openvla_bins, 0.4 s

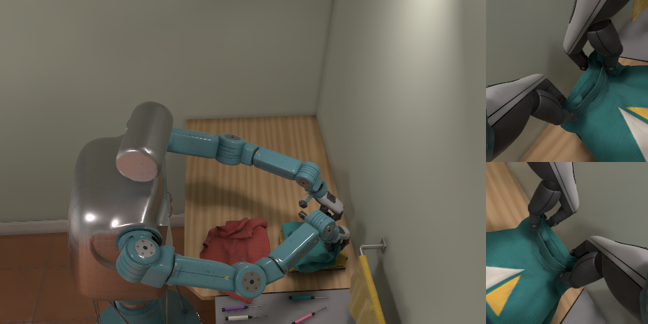R 299 288 1648, -9 71 69, 89 -25 37, 3, tips 16 37 124, 22 54 125, 4 55 125. L 295 210 1721, -8 71 70, -98 -18 6, 1, tips 13 -34 126, 17 -50 125, 5 -51 126. Base. Camera 2220, 2 -71 -71

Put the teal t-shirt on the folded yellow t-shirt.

135 135 136 128 127 129 0 128 128 128 128 128 128 128 128 128 135 136 137 128 126 130 0 128 128 128 128 128 128 128 128 128 128 128 128
